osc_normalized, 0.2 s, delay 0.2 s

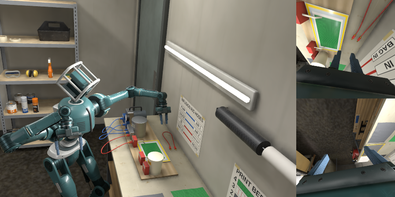R 306 -344 326, 39 -27 -88, 56 83 0, 110. L 503 447 211, 31 -28 -91, 70 72 2, 29. Base. Camera 1167 -1177 1137, -42 82 -39, 88 48 7

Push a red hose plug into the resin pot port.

[0.000, 0.000, 0.000, 0.000, 0.000, 0.000, -1.00, 0.141, 0.042, -0.228, 0.007, -0.002, -0.066, 0.48, 0.000, 0.000, 0.000]
